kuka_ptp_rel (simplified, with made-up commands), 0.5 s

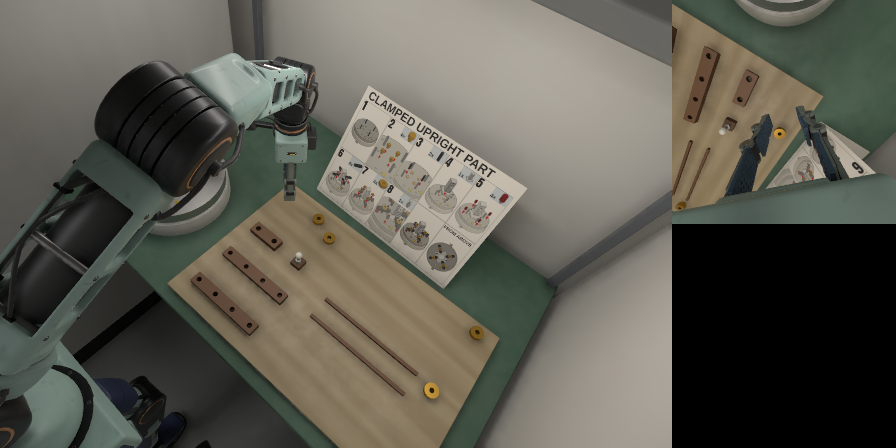R joints 10 50 30 78 -27 59 -111, 616 88 126, 0 0 -100, 70 72 0, 45. Torso joints 441. Base. Camera 203 -291 821, 48 27 -83, 64 -76 12

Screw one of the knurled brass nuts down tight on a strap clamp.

PTP_REL {A1 3.75, A2 8.04, A3 -1.89, A4 -7.88, A5 -1.68, A6 -0.20, A7 -7.60}
